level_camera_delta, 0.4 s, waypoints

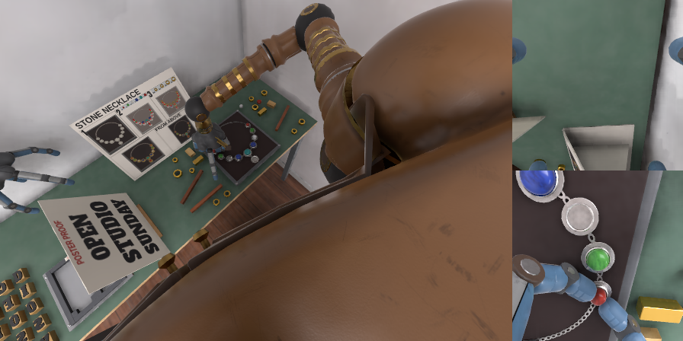R -193 782 436, 0 100 -1, -99 0 -14, 12, tips 0 -16 162, 136 0 166, 0 16 162, -135 0 166. L -758 643 239, 15 98 14, -99 13 10, 190, tips 0 105 179, 105 0 179, 0 -105 179, -105 0 179. Base. Camera 811, 0 92 40, 100 0 0

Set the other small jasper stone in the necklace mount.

R500503500500500500507t500496501i498500501m500503501r502500501 L500500500500500500499t500500500i500500501m500500501r500500501 B500500500
